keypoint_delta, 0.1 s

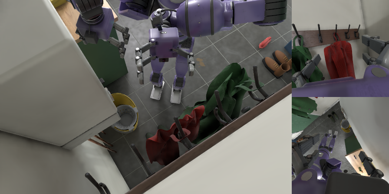R -178 731 428, 0 100 0, -98 0 22, 128. L 27 607 258, 2 -34 -94, -100 0 -2, 128. Camera 2281, -5 95 30, 100 5 0

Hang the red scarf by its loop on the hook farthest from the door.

R501500499 L512494470515500498491500502
